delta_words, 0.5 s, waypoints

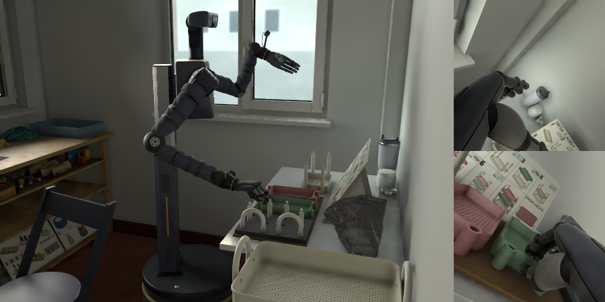R 154 658 1666, 57 80 -20, 75 -60 -26, 0, tips 17 43 122, 21 58 123, 5 58 122, -10 40 66, -22 39 60. L 327 107 2204, 48 33 -82, -79 -25 -56, 96, tips 15 12 123, 21 -106 124, 4 -106 125, -13 -107 122, -28 -104 102. Base. Camera 690, 0 25 97, 100 0 0

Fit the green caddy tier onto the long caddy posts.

R up 26 away 1 tipaway 0t503520490i499489495m500490494r500500500l500500500 L right 0 B500500500
